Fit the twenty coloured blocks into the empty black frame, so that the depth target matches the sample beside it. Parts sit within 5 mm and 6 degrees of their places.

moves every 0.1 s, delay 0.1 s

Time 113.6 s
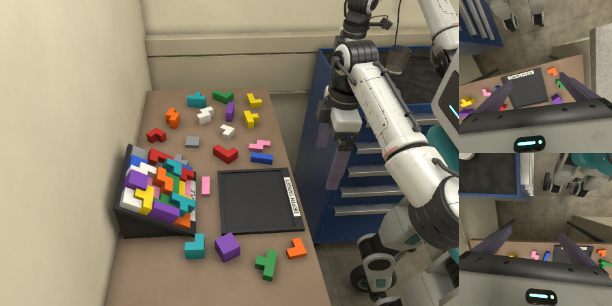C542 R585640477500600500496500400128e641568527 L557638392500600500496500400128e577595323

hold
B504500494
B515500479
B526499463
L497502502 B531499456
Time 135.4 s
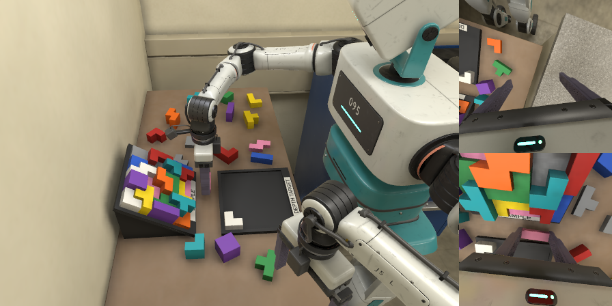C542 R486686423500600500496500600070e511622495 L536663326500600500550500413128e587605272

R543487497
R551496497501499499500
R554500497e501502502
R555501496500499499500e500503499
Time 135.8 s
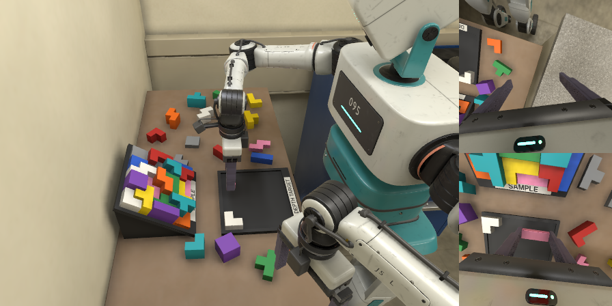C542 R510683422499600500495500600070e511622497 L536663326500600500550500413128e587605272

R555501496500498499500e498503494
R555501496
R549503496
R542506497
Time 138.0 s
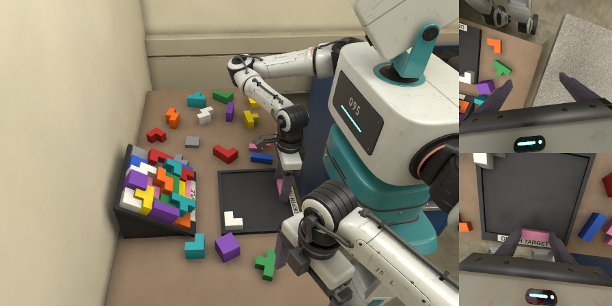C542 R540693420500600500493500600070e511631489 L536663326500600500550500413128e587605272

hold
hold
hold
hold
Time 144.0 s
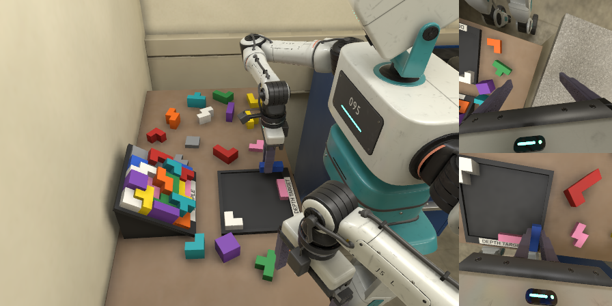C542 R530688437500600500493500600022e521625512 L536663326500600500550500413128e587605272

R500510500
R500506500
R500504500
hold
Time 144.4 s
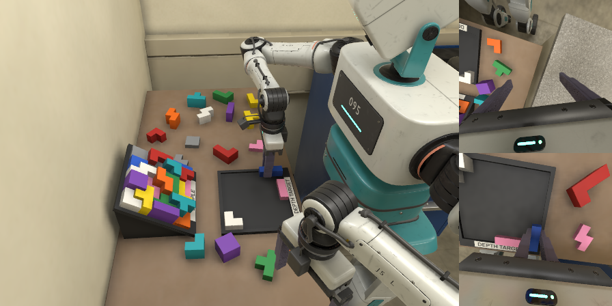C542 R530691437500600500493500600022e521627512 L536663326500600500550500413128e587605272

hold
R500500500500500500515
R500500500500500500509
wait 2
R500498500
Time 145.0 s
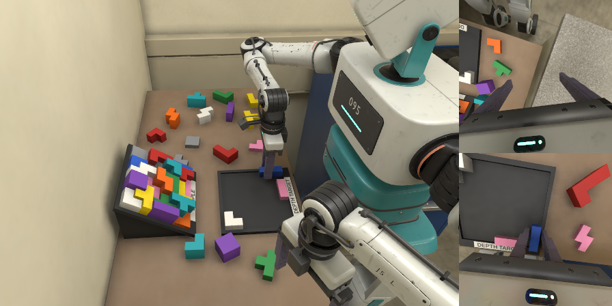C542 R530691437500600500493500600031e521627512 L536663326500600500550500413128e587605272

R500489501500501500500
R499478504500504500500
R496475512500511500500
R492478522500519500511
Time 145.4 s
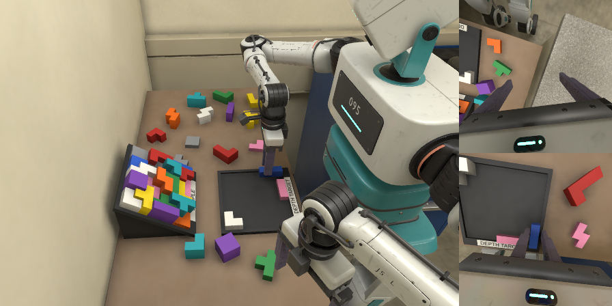C542 R529685439500600500498500600031e522622515 L536663326500600500550500413128e587605272

R490487531500526500500
R489496536500531499527
R489500538500533499500
R490500539501533500522
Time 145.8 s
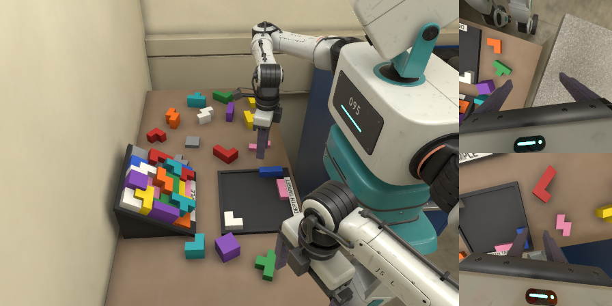C542 R525680453500600499539501592058e537617530 L536663326500600500550500413128e587605272

R491500539501533500500
R492500539501533500512
R493500538501533500500
R494500538500533500500
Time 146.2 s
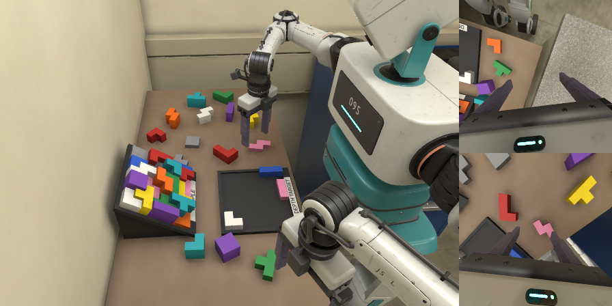C542 R521680470500600500580500560087e554612540 L536663326500600500550500413128e587605272

R495500539500533500500
R496500539501533500500
R496500539501533500500
R497500539500532500500
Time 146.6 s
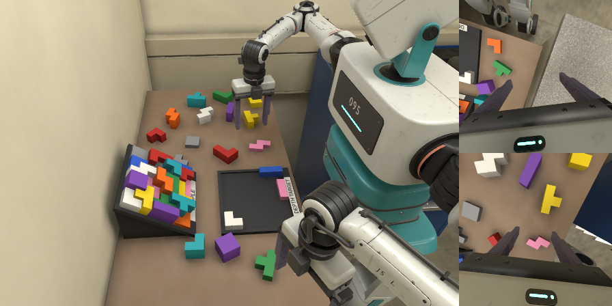C542 R519680487500600500599500513087e570606544 L536663326500600500550500413128e587605272

R499500539500532500500e530493503
R500500539501533500500
R501499539501533500500
R502500539501533500500
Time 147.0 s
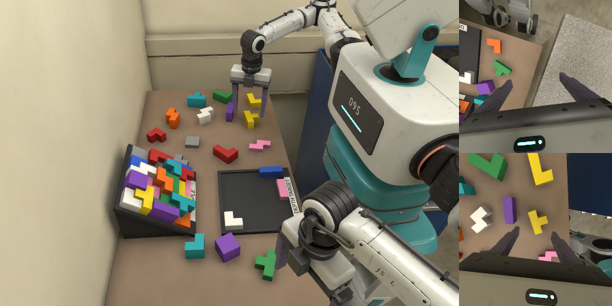C542 R518680507500600500590500456087e583603545 L536663326500600500550500413128e587605272

R503500539500533500500
R504500540500533500500
R504500539501533500500e516496498
R505500538501532500500e514499498
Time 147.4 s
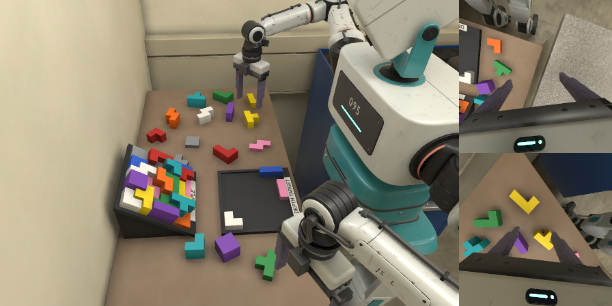C542 R520680523500600500561500421087e591600544 L536663326500600500550500413128e587605272

R506501536500529500500
R506501531500525500500
R504502521501517500500
R502503512501510500500
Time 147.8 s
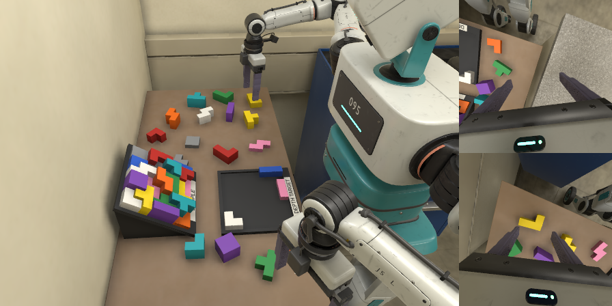C542 R522680537500600499524499403087e596599543 L536663326500600500550500413128e587605272

R501502506501505500500
hold
hold
hold
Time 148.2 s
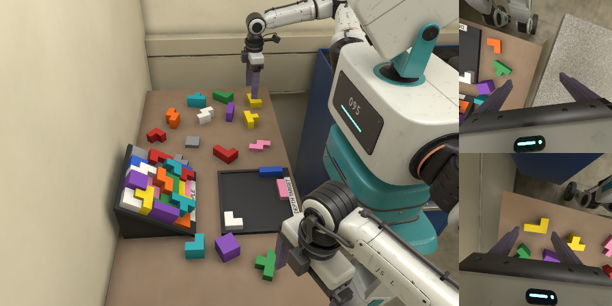C542 R522681540500600500517500401087e596598543 L536663326500600500550500413128e587605272

R500509500
R500518500
R499523500
R499524501
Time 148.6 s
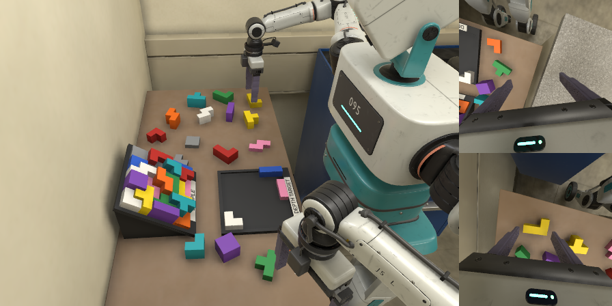C542 R522687540500600500518500402087e594599543 L536663326500600500550500413128e587605272

R500519501
R500512500
R500506499
hold
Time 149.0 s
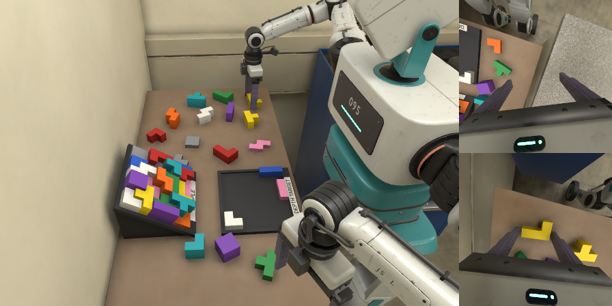C542 R522694540500600500517500402087e592599544 L536663326500600500550500413128e587605272

hold
R500499501500499500476
hold
R500500500
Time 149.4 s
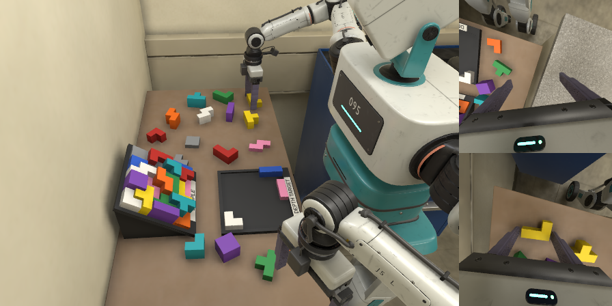C542 R522693540500600500518500402087e592599544 L536663326500600500550500413128e587605272

hold
hold
hold
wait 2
R500488499
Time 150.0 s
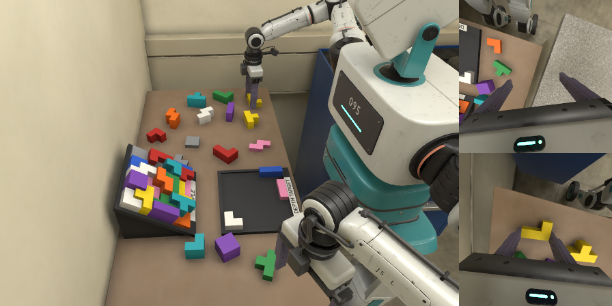C542 R522693540500600500518500402071e592599544 L536663326500600500550500413128e587605272

R500476496500501500490e508502499
R498470484
R496470471
R496479459499501499500
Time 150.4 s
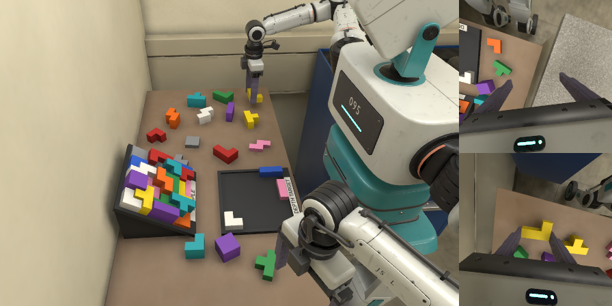C542 R521683535499600501517501402071e594599543 L536663326500600500550500413128e587605272

R495491450
R496498447500501500500
R497500446500501500500
R498500446499501500500
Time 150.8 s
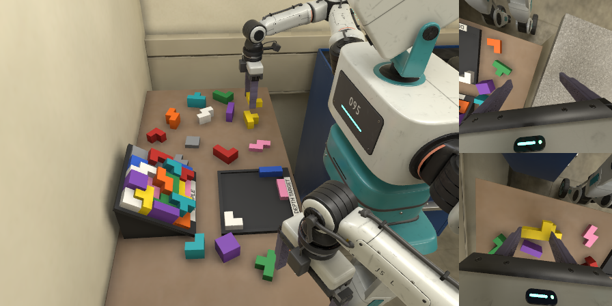C542 R520679513500600501516501401071e585601544 L536663326500600500550500413128e587605272

R499501446
R501501446499502500500
R502500447
R503500447499501500500
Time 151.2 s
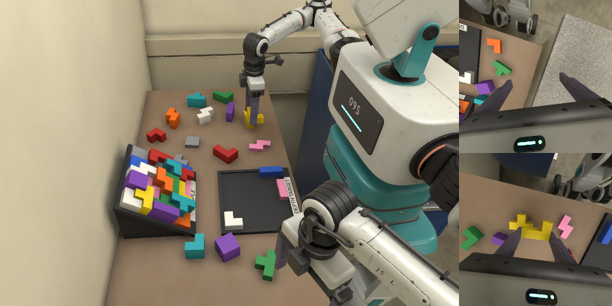C542 R520679489500600501514501401071e568607543 L536663326500600500550500413128e587605272

R503500447499501499500
R505500447499502499500e444517478
R506500447
R508500447499501500500
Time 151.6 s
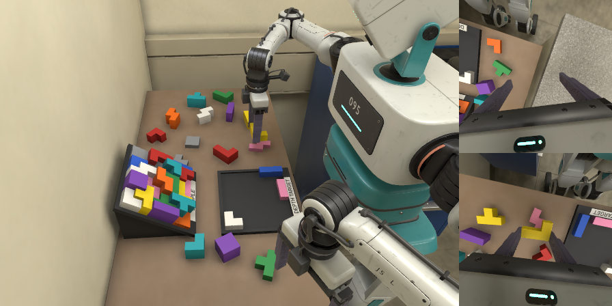C542 R522679465500600501512501401071e543615534 L536663326500600500550500413128e587605272

R509500447499501500500
R509500447499502500500
R511500447
R513500447499501500500e461509443
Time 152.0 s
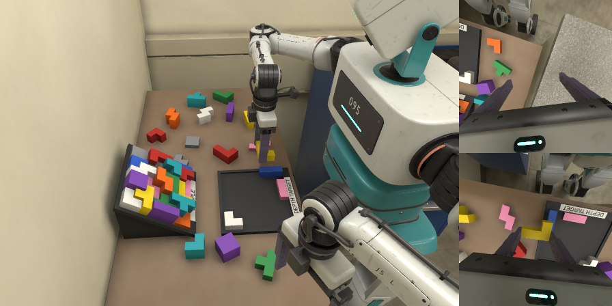C542 R526679441500600500509500400071e520622512 L536663326500600500550500413128e587605272

R513500449e468506441
R513502453499501500500e476505446
R512504460499501500500
R509506472
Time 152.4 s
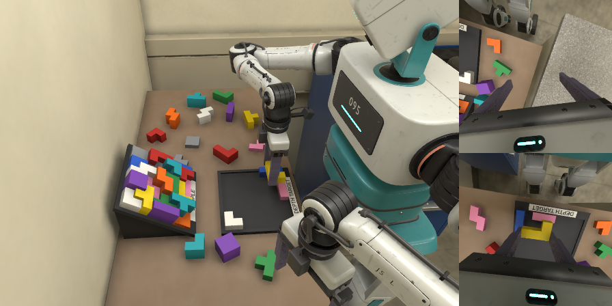C542 R532680420500600501508501400071e509625488 L536663326500600500550500413128e587605272

R506507484
R502506493
R500503498
R500501499
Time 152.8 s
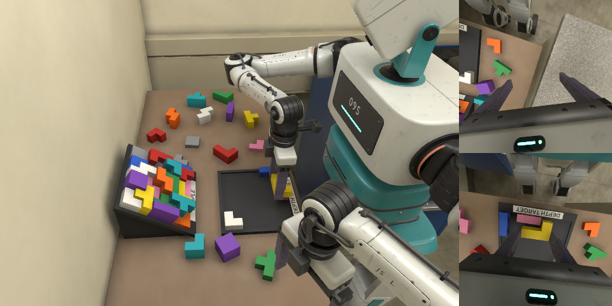C542 R534682413500600500508500400071e508627483 L536663326500600500550500413128e587605272

R500500500500501500500
R500500500
hold
R500501500
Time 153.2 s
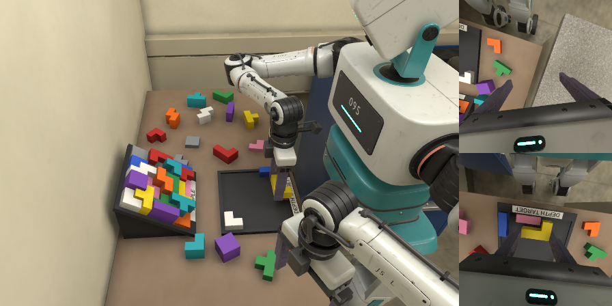C542 R534683413500600500507500400071e508627483 L536663326500600500550500413128e587605272

R500508500500499500500
R501516500
R501515501
R500511500
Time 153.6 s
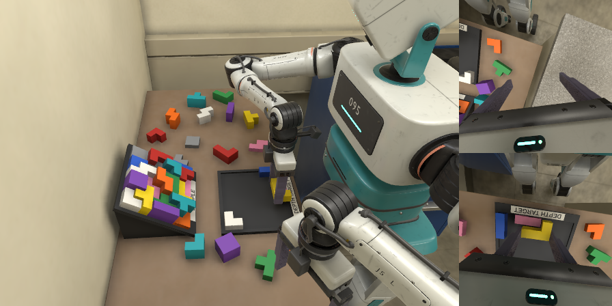C542 R534688413500600500508500400071e509629484 L536663326500600500550500413128e587605272

R500509500
R500509500
R500507500
R500504500
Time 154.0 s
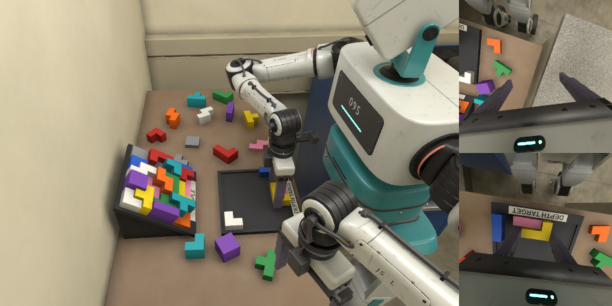C542 R534692413500600500508500400071e510631484 L536663326500600500550500413128e587605272

R500502500
hold
hold
R500501500500500500514
R500501500500500500509
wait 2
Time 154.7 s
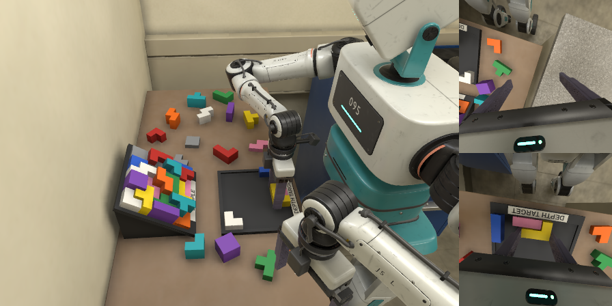C542 R534692413500600500508500400077e510632484 L536663326500600500550500413128e587605272

hold
hold
hold
hold
R500493500
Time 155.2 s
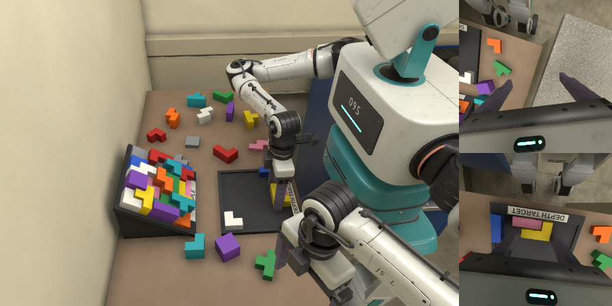C542 R534692413500600500508500400080e510632484 L536663326500600500550500413128e587605272

R500482500
R499475504500502500500
R497474511500506500500
R493480524500511500500
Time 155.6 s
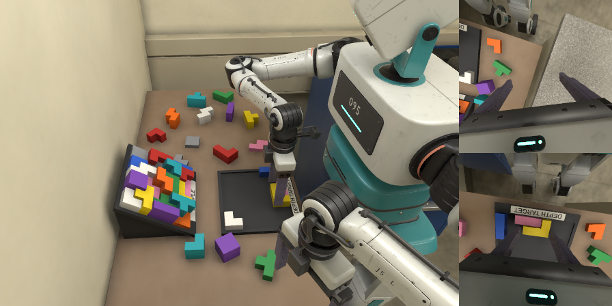C542 R533682416500600500503500400080e509627486 L536663326500600500550500413128e587605272

R488490538500518500500
R485497547500523500503
R485500550500525499500
R485501551501526499504
